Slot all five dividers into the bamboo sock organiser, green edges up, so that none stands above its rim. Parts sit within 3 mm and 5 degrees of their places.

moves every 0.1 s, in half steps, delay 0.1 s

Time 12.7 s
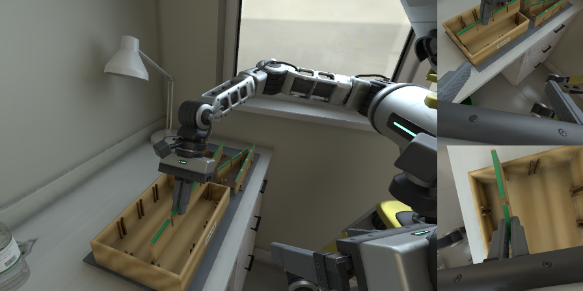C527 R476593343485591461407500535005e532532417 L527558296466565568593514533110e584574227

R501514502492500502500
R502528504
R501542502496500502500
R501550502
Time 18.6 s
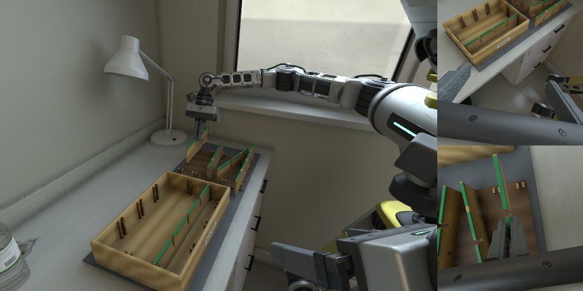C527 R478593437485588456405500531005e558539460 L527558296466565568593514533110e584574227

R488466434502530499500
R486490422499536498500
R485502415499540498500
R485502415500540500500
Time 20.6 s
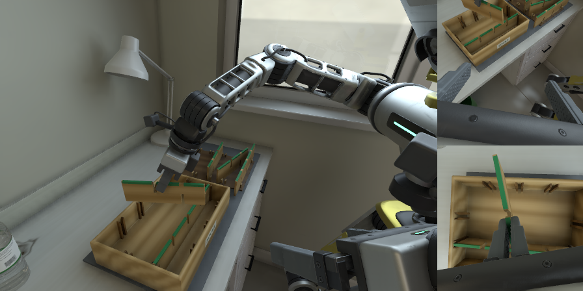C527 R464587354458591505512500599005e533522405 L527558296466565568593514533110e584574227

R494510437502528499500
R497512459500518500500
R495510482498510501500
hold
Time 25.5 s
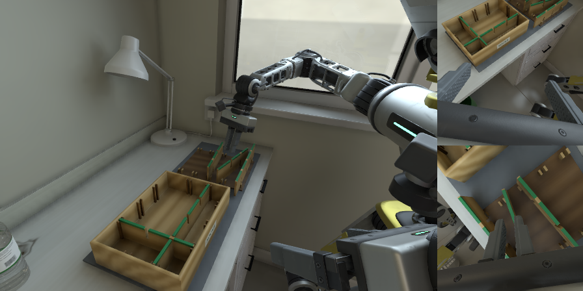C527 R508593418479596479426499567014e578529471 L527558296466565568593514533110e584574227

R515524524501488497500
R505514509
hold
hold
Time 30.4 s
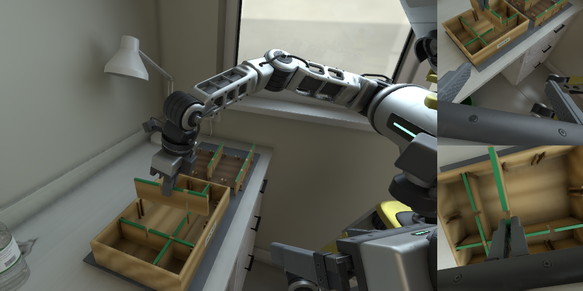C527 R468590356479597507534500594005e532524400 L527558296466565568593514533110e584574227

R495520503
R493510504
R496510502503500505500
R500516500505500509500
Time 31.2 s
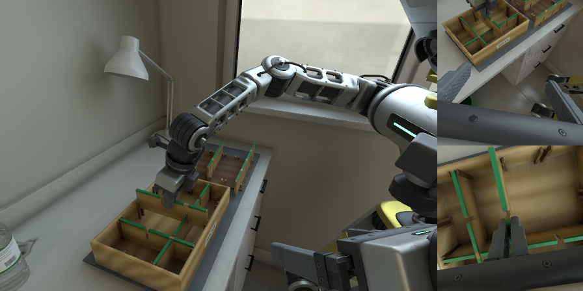C527 R468601356474596509534500594005e532528400 L527558296466565568593514533110e584574227

R500542500
R500530500
R500516500
hold
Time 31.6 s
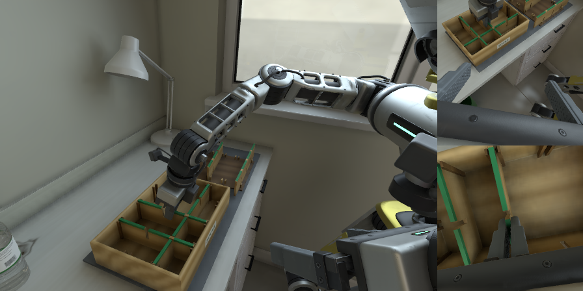C527 R468609356474596509534500594005e531533399 L527558296466565568593514533110e584574227

hold
R500502500500500500510
R500502500500500500509
R500496500
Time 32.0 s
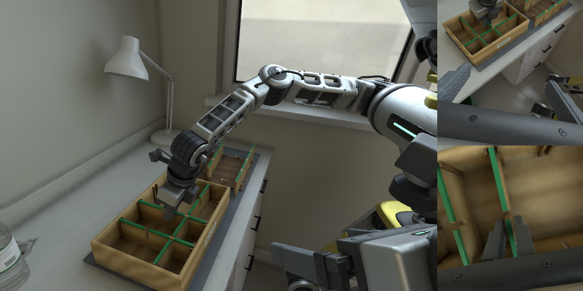C527 R468609356474596509534500594014e531533399 L527558296466565568593514533110e584574227

R500464500
R501432502500502500500
R505418513500508500500
R510426528503516501500
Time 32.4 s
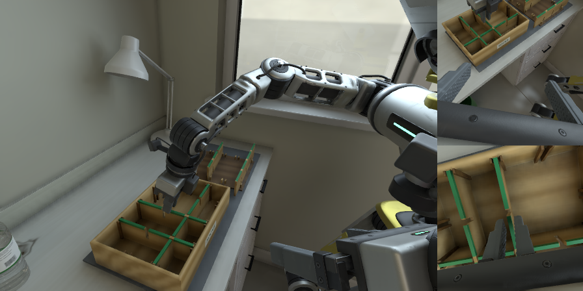C527 R468600357474596510536500593014e531529400 L527558296466565568593514533110e584574227

R514452549505526502500
R521482561505532502500
R523498569504536503500
R524500571504538503500
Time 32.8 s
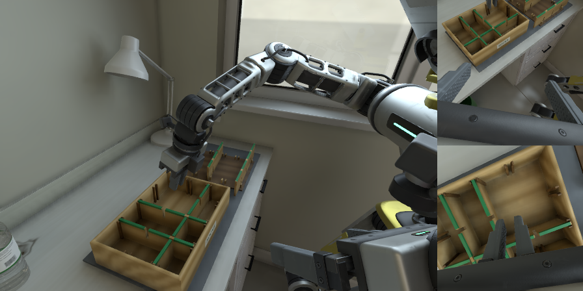C527 R472592368475595518553498585014e533520407 L527558296466565568593514533110e584574227

R523500569505538502500e510478533
R524502567505536502500e510480528
R524502567505536502500e512484532
R525502568504536500500e510488533
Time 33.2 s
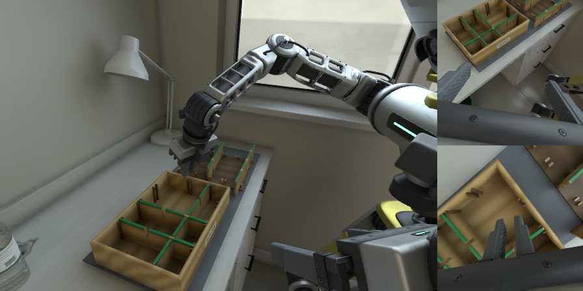C527 R477592382480594527574497567014e536516415 L527558296466565568593514533110e584574227

R525502568504536500500e511494537
R524502567504536503500e510506545
R524500567504536503500e512506544
R526500567505536502500e513500538
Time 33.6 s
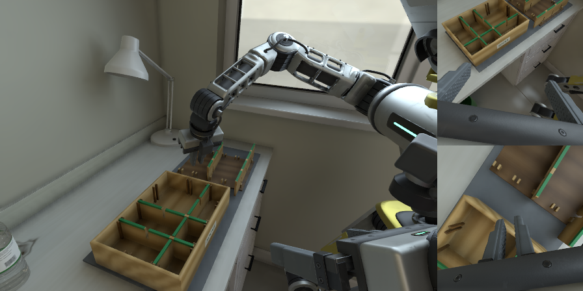C527 R482592397487593534590497544014e538515423 L527558296466565568593514533110e584574227

R526500567505536502500e512508541
R524502567505538502500e513514543
R524502567505538502500e513512538
R525502566505536502500e516512539
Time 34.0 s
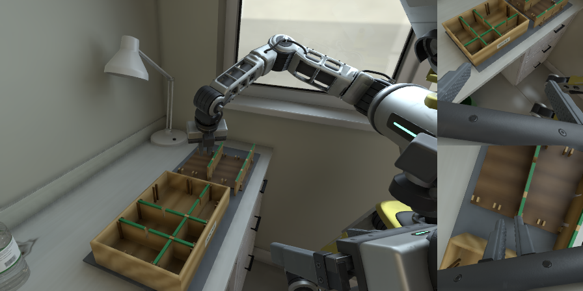C527 R488592411495592540598497518014e541516432 L527558296466565568593514533110e584574227

R525502566505536502500e518516543
R525502566504536503500
R525504566504536503500
R525506561505534502500
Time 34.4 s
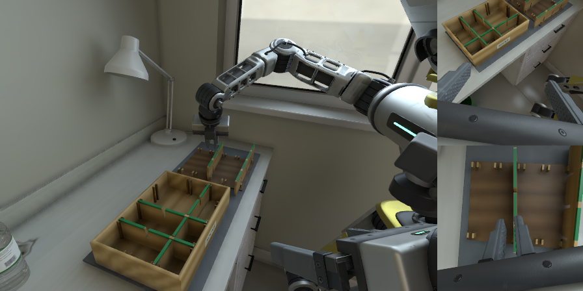C527 R493593425505590542600499491014e545519441 L527558296466565568593514533110e584574227

R517516545505526502500
R510524528503516501500e502520512
R505520513e500520509
R502508504500502500500
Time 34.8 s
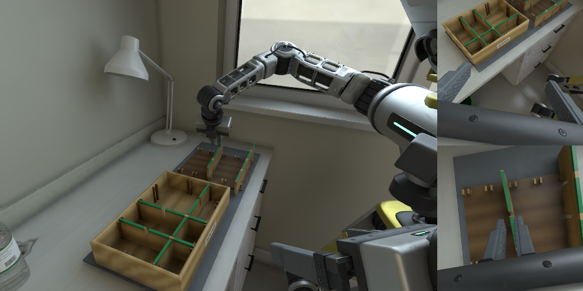C527 R497597434512589543597500475014e547521446 L527558296466565568593514533110e584574227

hold
hold
hold
R499524498
R497548499
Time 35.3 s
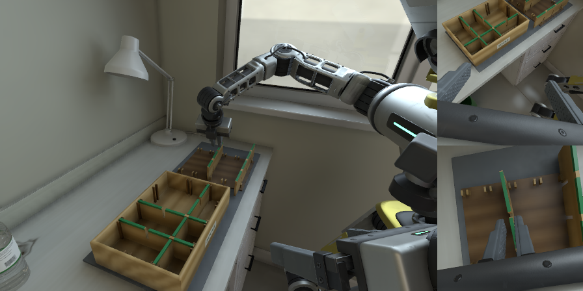C527 R497597434512589543597500474014e548523447 L527558296466565568593514533110e584574227

R498560501e490536498
R500554500e492544502
R502534499
hold
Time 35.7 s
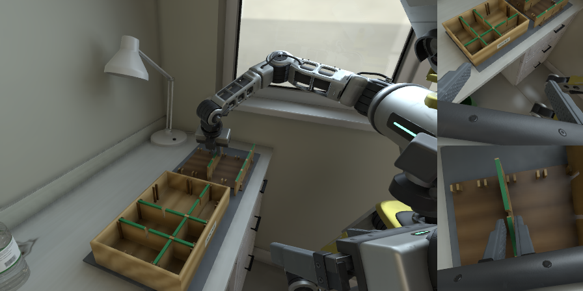C527 R497608434512589544597500474014e545530446 L527558296466565568593514533110e584574227

R500500500
hold
R498500501500500500486
hold
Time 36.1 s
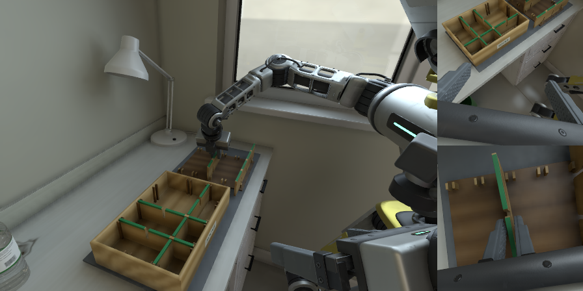C527 R497609434511589543597500474014e546531446 L527558296466565568593514533110e584574227

R500500500
hold
R500496500
R500470500
R500442500
R500416500
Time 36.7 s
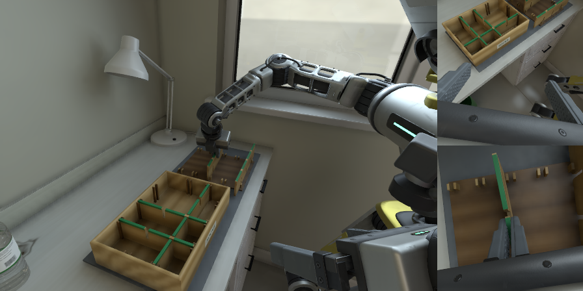C527 R497607434511589543597500474005e546530447 L527558296466565568593514533110e584574227

R499406498500498500500
R494414485500488500500
R490436469499478498500
R483466455499470498500
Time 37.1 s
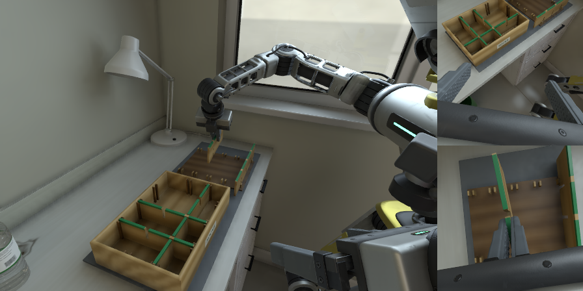C527 R496589433510590543598500478005e549522448 L527558296466565568593514533110e584574227

R478490450499464498500
R478502446499460498500
R478504446498460501500
R477504444498460501500e487492475
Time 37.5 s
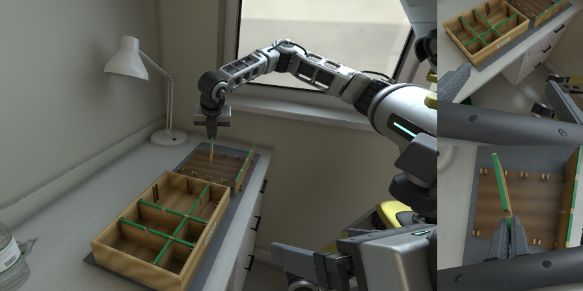C527 R492585423500590544600499503005e546519443 L527558296466565568593514533110e584574227

R478502446497462499500
R479502443497462499500
R479502443497460499500
R479504443500460500500
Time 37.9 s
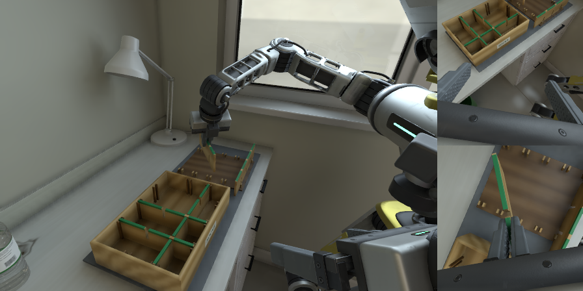C527 R487585411487590541595499532005e543519438 L527558296466565568593514533110e584574227

R479502443500462500500
R481504442497462499500
R480502445497460499500
R479502443497460499500
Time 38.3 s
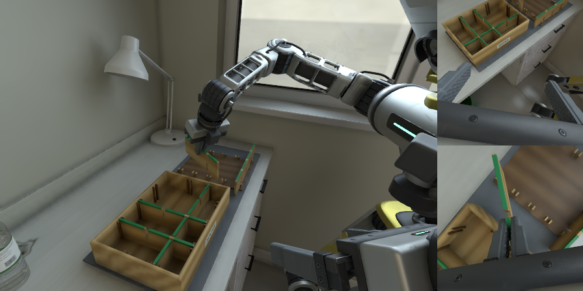C527 R483586398477591535582499558005e540519433 L527558296466565568593514533110e584574227

R479502443498462501500
R481502442498462501500
R481502442497460499500
R481504442499460498500
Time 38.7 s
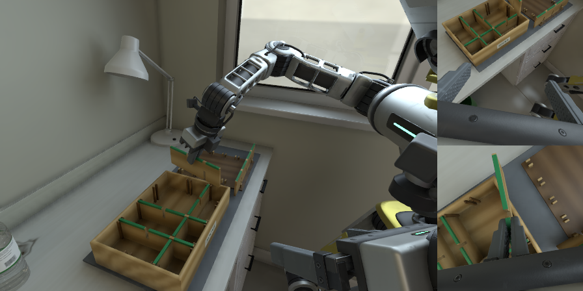C527 R479587386468591526562499579005e538520429 L527558296466565568593514533110e584574227

R482506444500462500500
R486510456498470501500
R491512471498480501500
R495508487
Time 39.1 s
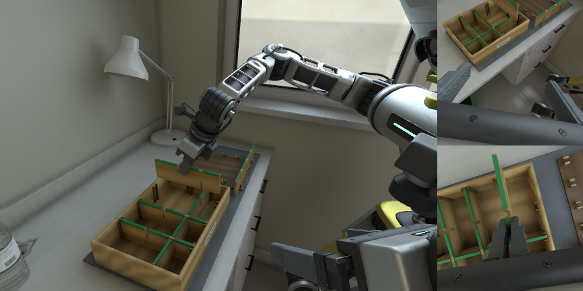C527 R475588375463592516538500592005e536523424 L527558296466565568593514533110e584574227

R500504496500498500500
hold
hold
R501514502e499500498
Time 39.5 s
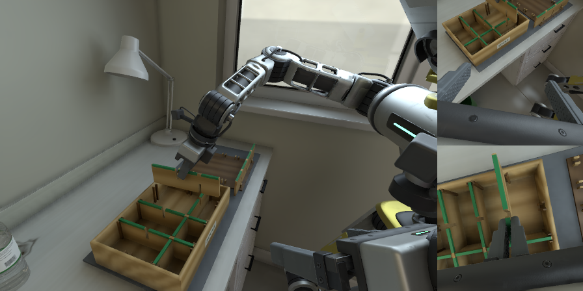C527 R474589373462592514535500594005e535523423 L527558296466565568593514533110e584574227

R499526503499500498500
R496522502
R492510502500500500500
R496508500503500505500
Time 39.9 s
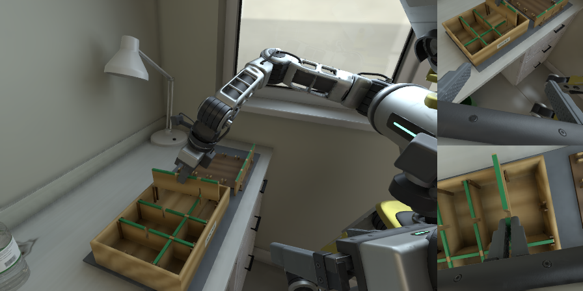C527 R474593373463592514535500594005e535525423 L527558296466565568593514533110e584574227

R502516499503500510500
R504530500502500508500
R504542500
R502550499501500502500
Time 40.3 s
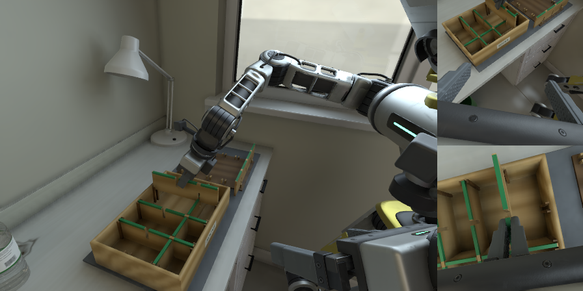C527 R474598373459590515535500594005e535526423 L527558296466565568593514533110e584574227

R500550500
R500542500
R500530500
R500516500
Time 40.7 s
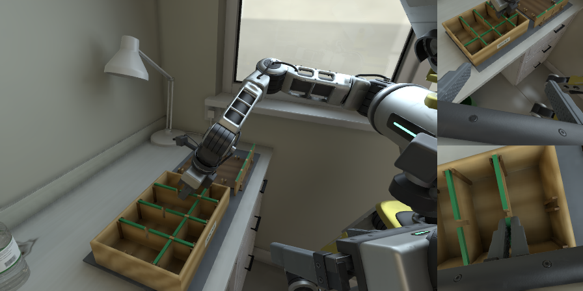C527 R474608373458589515535500594005e533531421 L527558296466565568593514533110e584574227

hold
hold
R502502499500500500510
R502502499500500500509
hold
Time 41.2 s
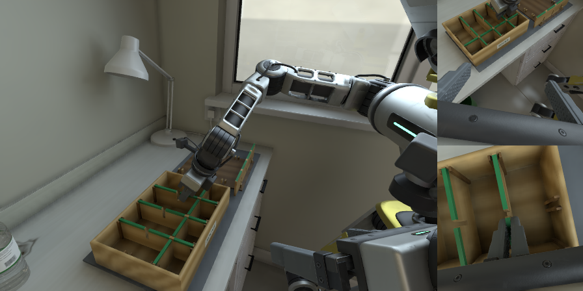C527 R474609373458589515535500594010e533532421 L527558296466565568593514533110e584574227

hold
R500480500
R498448501
R503424505500494500500e512454519
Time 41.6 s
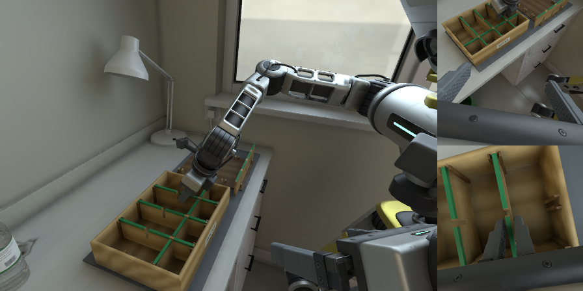C527 R474608373458589515535500594014e533532421 L527558296466565568593514533110e584574227

R513420511501486497500e518450531
R523438522501476497500e524460546
R531468529503468496500
R536492533503464496500
